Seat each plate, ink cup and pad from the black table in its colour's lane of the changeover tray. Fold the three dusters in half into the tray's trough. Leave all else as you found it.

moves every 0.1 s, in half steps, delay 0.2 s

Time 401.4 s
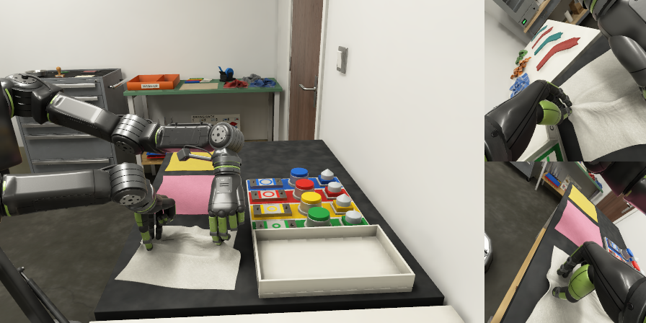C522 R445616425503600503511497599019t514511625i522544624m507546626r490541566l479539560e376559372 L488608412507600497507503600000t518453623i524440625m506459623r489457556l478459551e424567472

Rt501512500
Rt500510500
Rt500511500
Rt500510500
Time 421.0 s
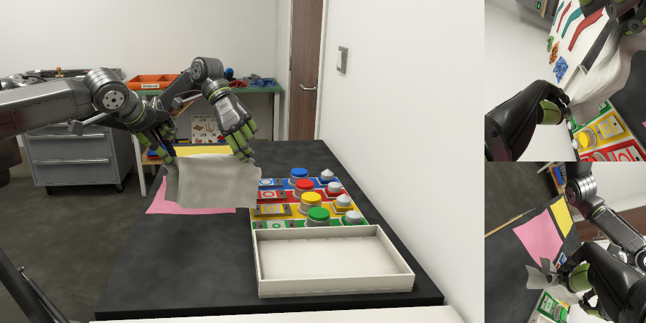C522 R457569435550587504491500600000t515533625i523546624m506546625r490543556l478541551e376533367 L502568439550586504491500600000t518453623i524440625m506459622r489457556l478459551e426563497

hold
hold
B504501499
B512504498
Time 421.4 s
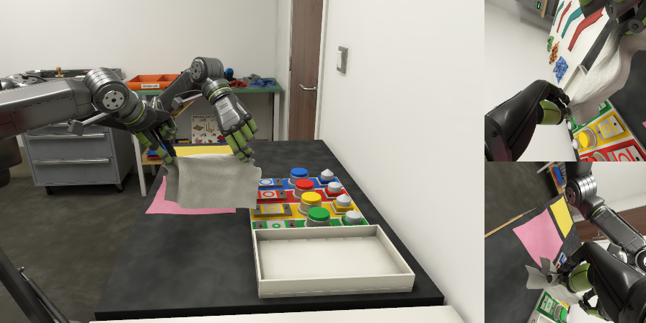C522 R457569435550587504491500600000t515533625i523546624m506546625r490543556l478541551e376533367 L502568439550586504491500600000t518453623i524440625m506459622r489457556l478459551e426563497

B522508497
B531511496
B539513495
B546515494
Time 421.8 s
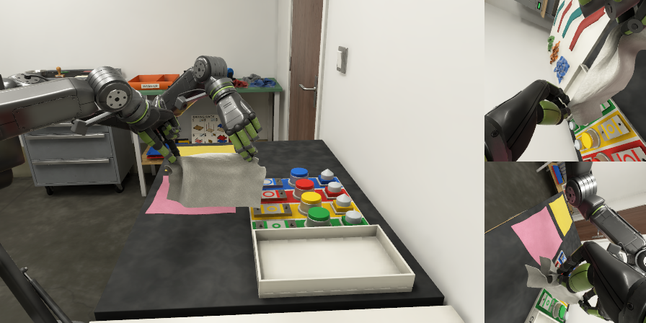C522 R463569433550586504492500600000t515533625i523546624m506546625r490543556l478541551e384533366 L508568437550586504492500600000t518453623i524440625m506459622r489457556l478459551e435563495

B550517493
B551517493
B551517493
B549516494
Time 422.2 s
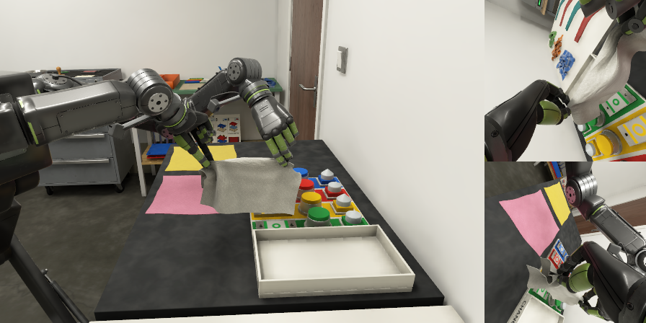C522 R485570426550587503494500600000t515533625i523546624m506546625r490543556l478541551e405533361 L530569429550587503494500600000t518453623i524440625m506459622r489457556l478459551e458563489

B544515494
B539513495
B531511496
B522508497
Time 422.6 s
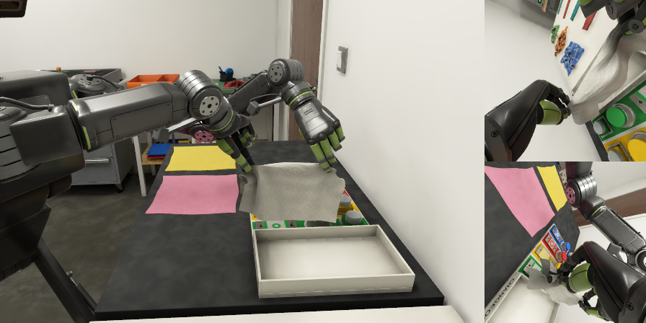C522 R504570421550587502495500600000t515533625i523546624m506546625r490543556l478541551e420533356 L549569423550587502495500600000t518453623i524440625m506459622r489457556l478459551e475563484

B512504498
hold
hold
hold
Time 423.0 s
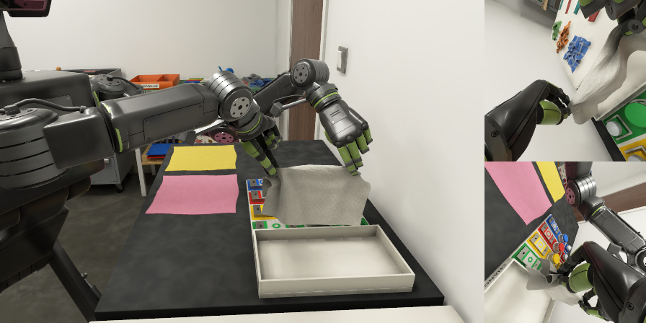C522 R515570417550587502496500600000t515533625i523546624m506546625r490543556l478541551e430532353 L560569419550587502496500600000t518453623i524440625m506459622r489457556l478459551e486563482

hold
hold
hold
hold
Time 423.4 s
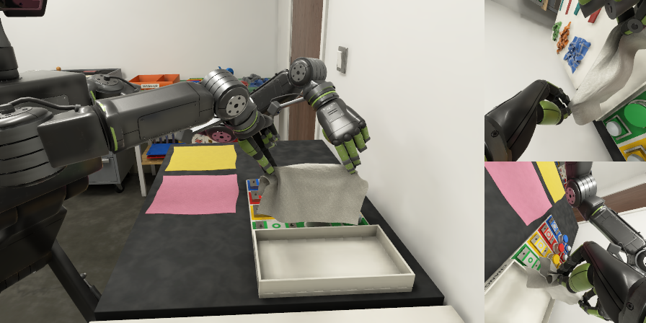C522 R514569417550587502496500600000t515533625i523546624m506546625r490543556l478541551e430533354 L559568419550586502496500600000t518453623i524440625m506459622r489457556l478459551e486563481

hold
hold
hold
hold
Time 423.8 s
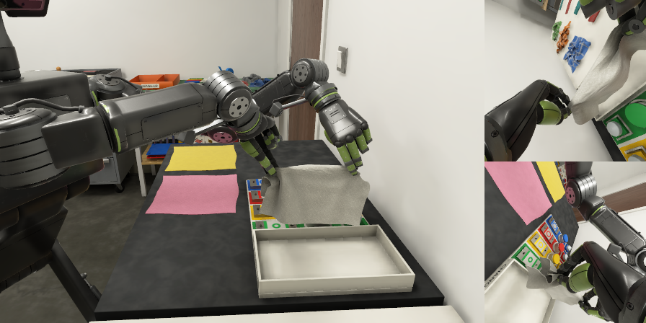C522 R514569417550587502496500600000t515533625i523546624m506546625r490543556l478541551e430533354 L559568419550586502496500600000t518453623i524440625m506459622r489457556l478459551e486563481

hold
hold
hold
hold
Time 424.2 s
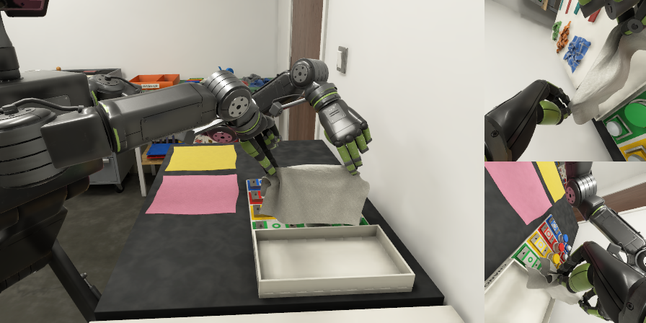C522 R514569417550587502496500600000t515533625i523546624m506546625r490543556l478541551e430533354 L559568419550586502496500600000t518453623i524440625m506459622r489457556l478459551e486563481

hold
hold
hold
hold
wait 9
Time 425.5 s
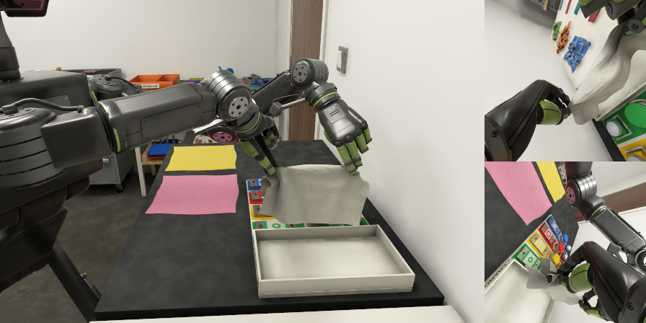C522 R514569417550587502496500600000t515533625i523546624m506546625r490543556l478541551e430533354 L559568419550586502496500600000t518453623i524440625m506459622r489457556l478459551e486563481

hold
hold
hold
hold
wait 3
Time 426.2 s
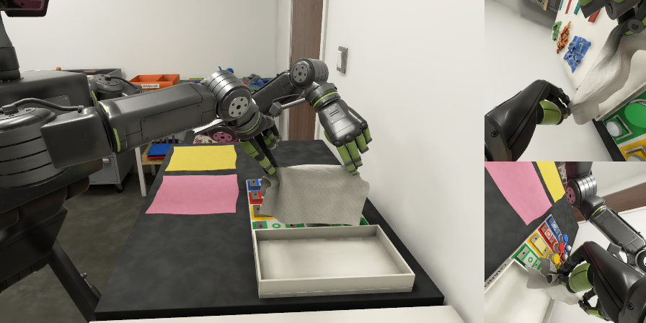C522 R514569417550587502496500600000t515533625i523546624m506546625r490543556l478541551e430533354 L559568419550586502496500600000t518453623i524440625m506459622r489457556l478459551e486563481

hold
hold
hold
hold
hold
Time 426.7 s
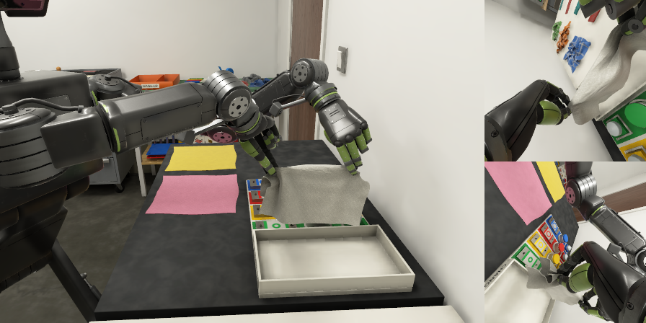C522 R514569417550587502496500600000t515533625i523546624m506546625r490543556l478541551e430533354 L559568419550586502496500600000t518453623i524440625m506459622r489457556l478459551e486563481

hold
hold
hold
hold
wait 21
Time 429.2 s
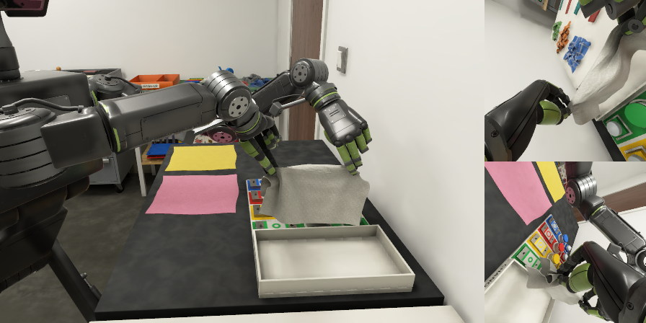C522 R514569417550587502496500600000t515533625i523546624m506546625r490543556l478541551e430533354 L559568419550586502496500600000t518453623i524440625m506459622r489457556l478459551e486563481

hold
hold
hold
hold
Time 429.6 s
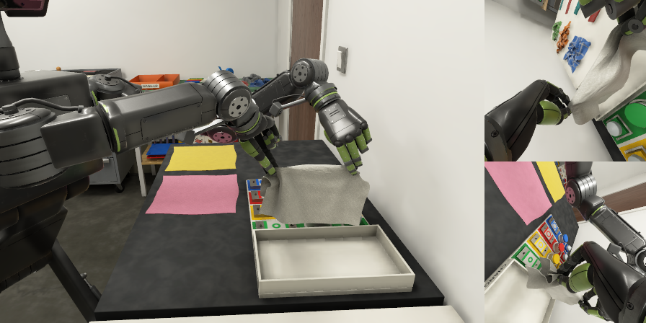C522 R514569417550587502496500600000t515533625i523546624m506546625r490543556l478541551e430533354 L559568419550586502496500600000t518453623i524440625m506459622r489457556l478459551e486563481

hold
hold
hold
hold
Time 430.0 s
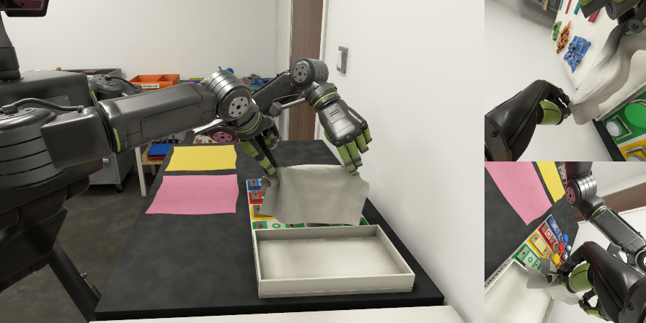C522 R514569417550587502496500600000t515533625i523546624m506546625r490543556l478541551e430533354 L559568419550586502496500600000t518453623i524440625m506459622r489457556l478459551e486563481

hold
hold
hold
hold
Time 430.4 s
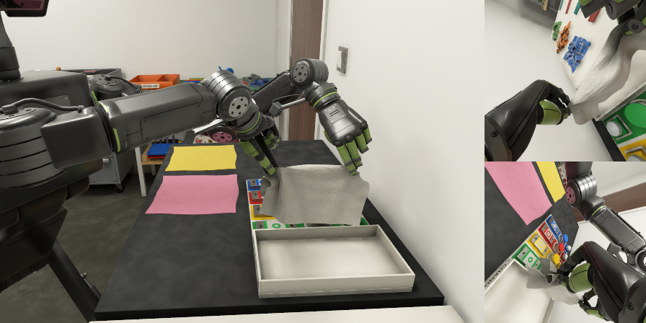C522 R514569417550587502496500600000t515533625i523546624m506546625r490543556l478541551e430533354 L559568419550586502496500600000t518453623i524440625m506459622r489457556l478459551e486563481

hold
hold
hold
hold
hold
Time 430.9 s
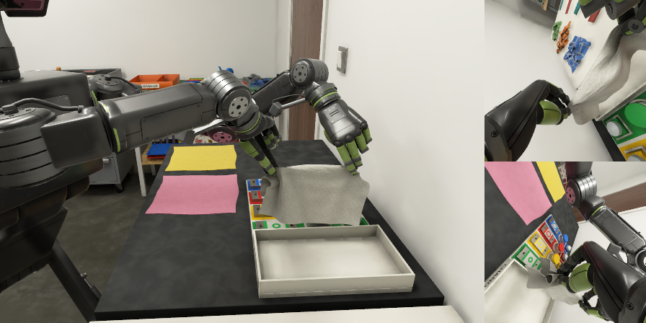C522 R514569417550587502496500600000t515533625i523546624m506546625r490543556l478541551e430533354 L559568419550586502496500600000t518453623i524440625m506459622r489457556l478459551e486563481

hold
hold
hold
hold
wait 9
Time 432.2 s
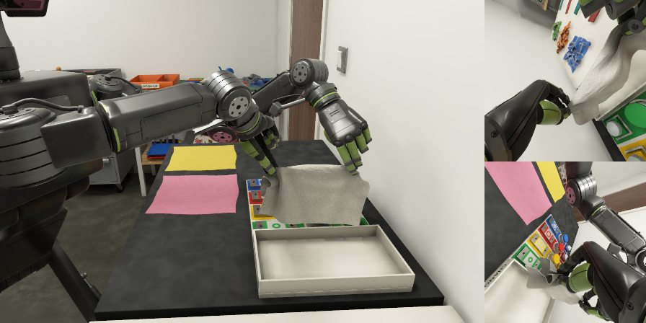C522 R514569417550587502496500600000t515533625i523546624m506546625r490543556l478541551e430533354 L559568419550586502496500600000t518453623i524440625m506459622r489457556l478459551e486563481

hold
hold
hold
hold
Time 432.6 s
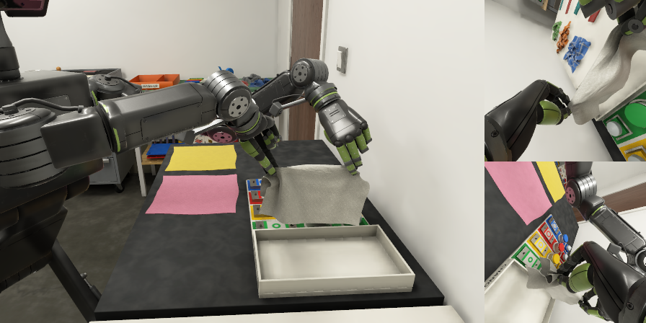C522 R514569417550587502496500600000t515533625i523546624m506546625r490543556l478541551e430533354 L559568419550586502496500600000t518453623i524440625m506459622r489457556l478459551e486563481

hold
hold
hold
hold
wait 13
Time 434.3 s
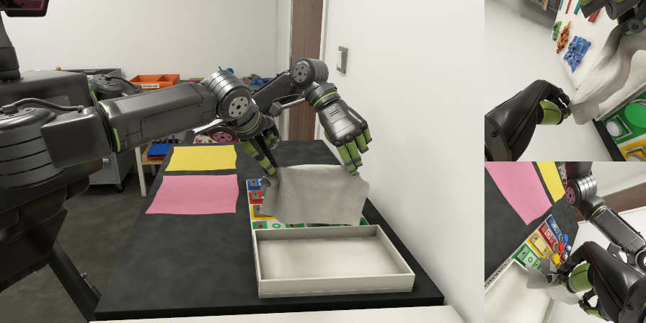C522 R514569417550587502496500600000t515533625i523546624m506546625r490543556l478541551e430533354 L559568419550586502496500600000t518453623i524440625m506459622r489457556l478459551e486563481

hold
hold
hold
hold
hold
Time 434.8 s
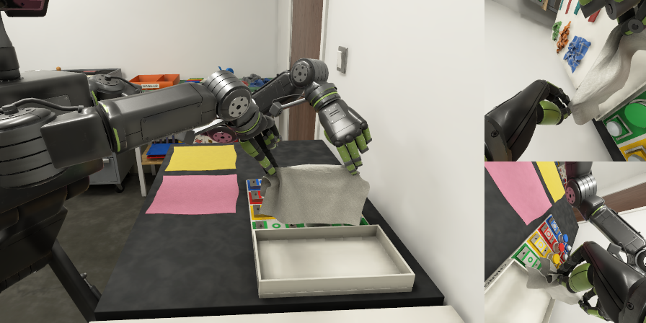C522 R514569417550587502496500600000t515533625i523546624m506546625r490543556l478541551e430533354 L559568419550586502496500600000t518453623i524440625m506459622r489457556l478459551e486563481

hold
R498504501 L498502501
R501510502 L501510502
R504516502 L504516502
R505520504 L505520504
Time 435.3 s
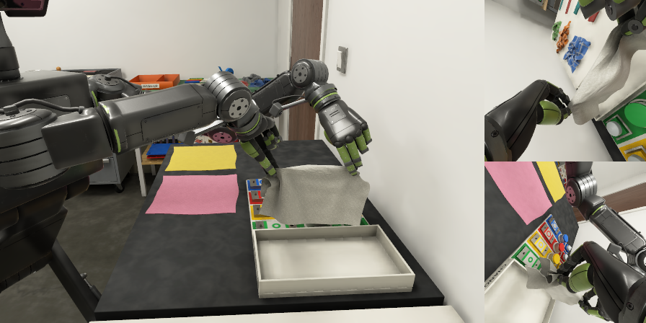C522 R515571417550587502496500600000t515533625i523546624m506546625r490543556l478541551e430533355 L560570419550586502496500600000t518453623i524440625m506459622r489457556l478459551e486563481

R505524504 L505522504
R505524504 L506522505
R505524504 L505522504
R506524501 L505524504
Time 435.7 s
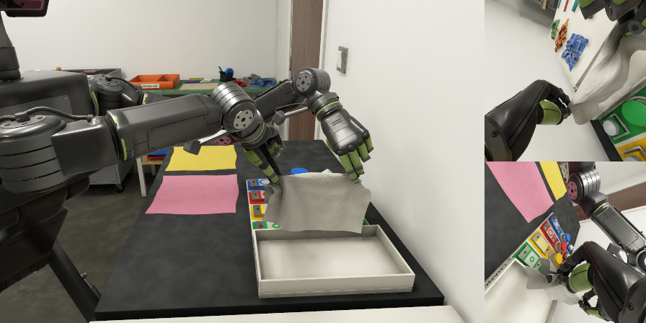C522 R516575418550587502496500600000t515533625i523546624m506546625r490543556l478541551e431536356 L562574420550586502496500600000t518453623i524440625m506459622r489457556l478459551e485565482

R504522499 L504524499
R503522498 L503524498
R501522494 L501522494
R499522491 L500522493
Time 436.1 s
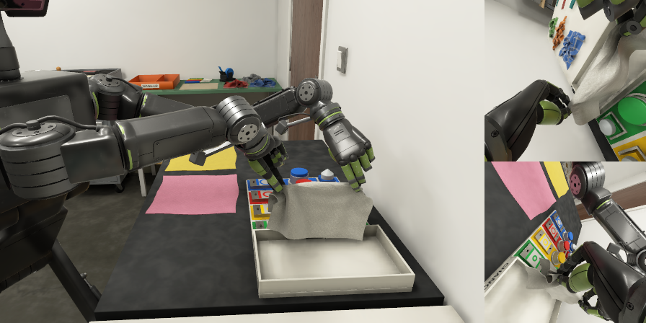C522 R518581419550587502496500600000t515533625i523546624m506546625r490543556l478541551e431539359 L563580421550587502496500600000t518453623i524440625m506459622r489457556l478459551e485567482

R496522488 L497522490
R497522485 L497522485
R497520485 L496520483
R496520483 L496518483503500500500
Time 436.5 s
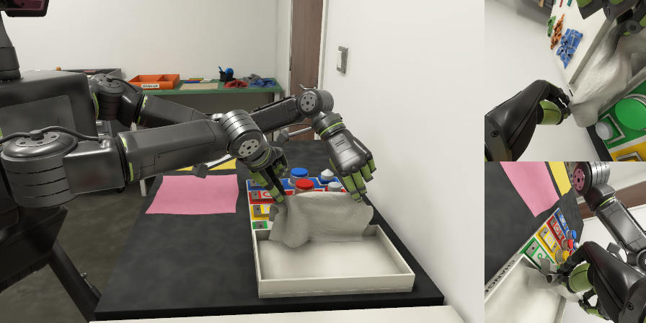C522 R519587417550587502496500600000t515533625i523546624m506546625r490543556l478541551e431542359 L564585419550586502496500600000t518453623i524440625m506459622r489457556l478459551e484569481

R496518481503500500500 L497518482
R497518478 L497516478502500499500
R497516478503500500500 L497516478502500499500
R497516478 L497516478503500500500
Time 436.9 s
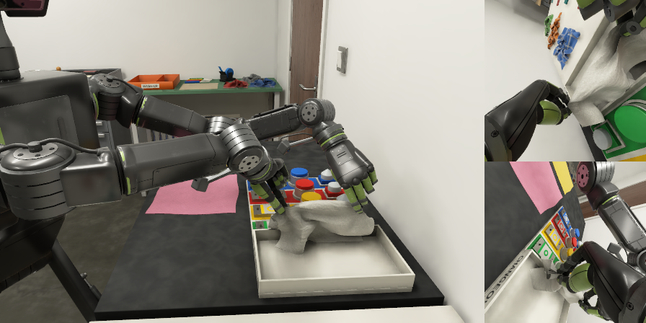C522 R519592412550587503496499600000t515533625i523546624m506546625r490543556l478541551e431546356 L564591414550587503496499600000t518453623i524440625m506459622r489457556l478459551e483571477

R497516478502500499500 L497514478503500500500
R497516478504500499500 L497514478503500498500
R497516478 L497514478
R495516476 L497516478503500500500
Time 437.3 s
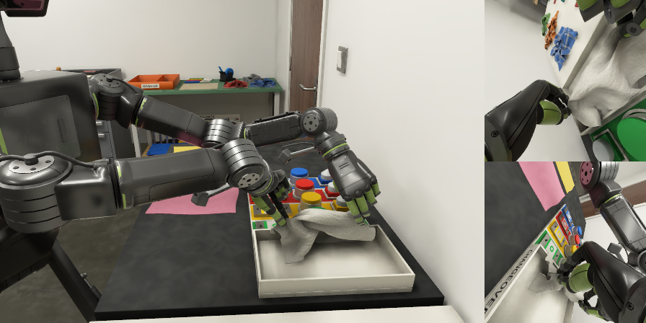C522 R519596408550587505496497600000t515533625i523546624m506546625r490543556l478541551e430550354 L564595410550586505496497600000t518453623i524440625m506459622r489457556l478459551e483572473

R497514478503500500500 L498514480503500500500
R497514478 L497514478
R497516478502500499500 L497516478502500499500
R495516476502500499500 L497516478504500499500
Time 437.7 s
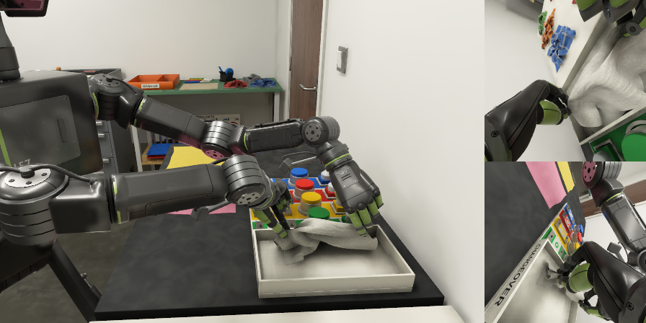C522 R519599404549587507496495600000t515533625i523546624m506546625r490543556l478541551e429552353 L564598405550587506496495600000t518453623i524440625m506459622r489457556l478459551e483572470

R497516478503500500500 L497514478
R497514478504500499500 L497514478502500499500
R497516478 L497514478502500499500
R495516476 L497514478503500500500
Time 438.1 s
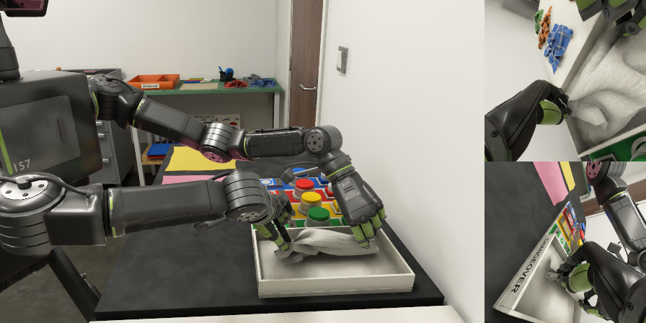C522 R520604398550586509496493600000t515533625i523546624m506546625r490543556l478541551e428556351 L565603400550586508496493600000t518453623i524440625m506459622r489457556l478459551e483571464

R497514478503500500500 L495514476503500500500
R497516478 L497516478
R496514481503500500500 L498514480502500499500
R496512481 L497510482503500498500
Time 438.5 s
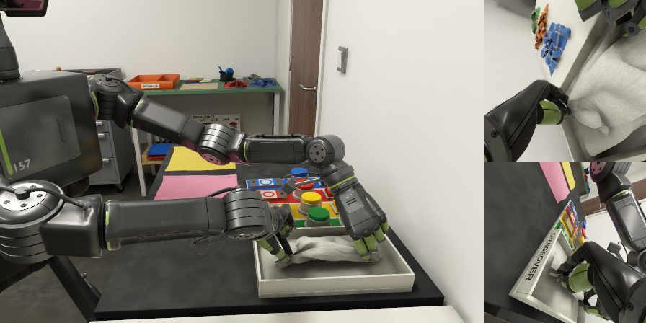C522 R520608393549586510496491599000t515533625i523546624m506546625r490543556l478541551e427558351 L565607395549587510496491600000t518453623i524440625m506459622r489457556l478459551e483570459

R497508485 L495506486
R496504491502502499500 L496506491
R495500496
R496500498500500500500
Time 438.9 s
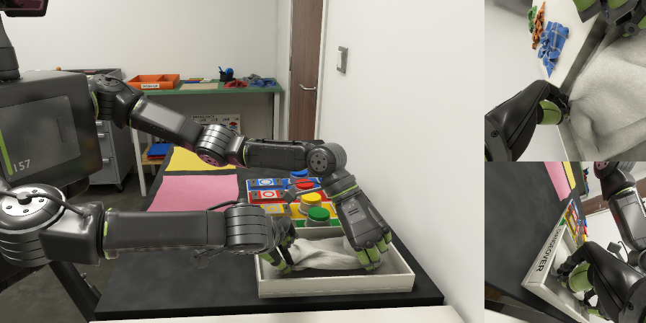C522 R520611390550586511496490599000t515533625i523546624m506546625r490543556l478541551e427560351 L565610392550586511496490599000t518453623i524440625m506459622r489457556l478459551e482570455

hold
R496496501
hold
hold
